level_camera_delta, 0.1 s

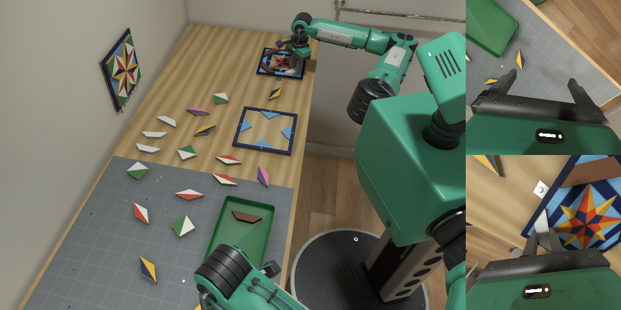R 263 944 1306, 0 100 -1, -53 1 85, 24. L -18 764 234, 0 100 0, 22 0 -97, 110. Base. Camera 975, 0 76 66, 100 1 0

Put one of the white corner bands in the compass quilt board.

R500505500500500500476 L500500500 B500500500
